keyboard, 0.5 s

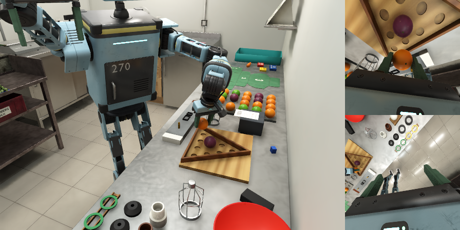R -274 91 544, 5 100 -7, -83 0 -56, 110. L 133 502 859, -9 96 27, -95 0 -33, 50. Base. Camera 608, 0 47 88, 100 0 0

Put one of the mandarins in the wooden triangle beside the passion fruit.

L> a2 f8 s5 x7
